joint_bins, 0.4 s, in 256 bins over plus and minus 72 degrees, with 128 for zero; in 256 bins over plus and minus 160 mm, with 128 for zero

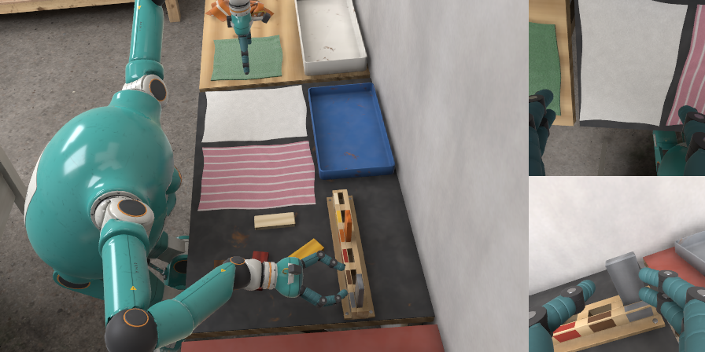R joints 95 109 -87 140 -10 -55 -140, 562 -352 109, 97 -3 -23, -10 -96 -27, 45, tips 0 -31 145, 12 31 146, -12 31 146. L joints 61 123 -7 110 -55 100 -60, 380 393 217, 0 0 -100, 0 -100 0, 126, tips 0 75 145, 12 -74 147, -12 -74 147. Torso joints 334. Base. Camera 447 -1011 1201, -3 67 -74, 100 -5 -8

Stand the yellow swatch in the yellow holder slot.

144 130 142 127 206 131 126 95 128 128 128 128 128 128 128 128 128 128 128 128 128 128 128 128 255 128 128 128 128 128 128 128 128 128 128 128 128 128
